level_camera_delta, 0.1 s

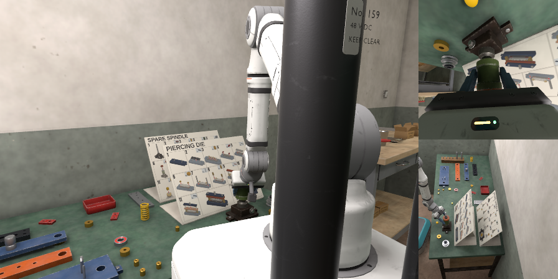R 128 359 905, -6 71 70, -100 -1 -8, 52. Base. Camera 462, 0 18 98, 100 0 0

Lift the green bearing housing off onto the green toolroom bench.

R500483500500500500490
